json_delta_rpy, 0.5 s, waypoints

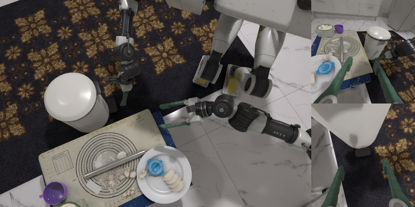R 403 -528 203, 22 -26 -94, -78 -63 0, 124. L 507 -238 450, 32 -79 -52, -93 -37 0, 70. Camera 730 -209 1330, -29 -9 -95, -34 94 1

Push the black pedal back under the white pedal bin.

{"right": {"position": {"x": -7.3, "y": 8.5, "z": 26.0}, "rotation": {"roll": 0.0, "pitch": 0.2, "yaw": -0.1}}, "left": {"position": {"x": 0.0, "y": 0.1, "z": 0.1}}}
